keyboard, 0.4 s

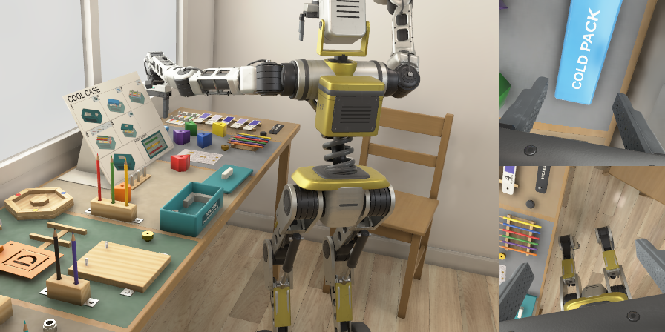R 265 256 2012, 0 100 0, 98 0 20, 110. L -329 577 1998, 1 100 0, -93 1 37, 70. Base. Camera 654, 2 36 93, 100 -6 0

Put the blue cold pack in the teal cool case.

L> f7 s1
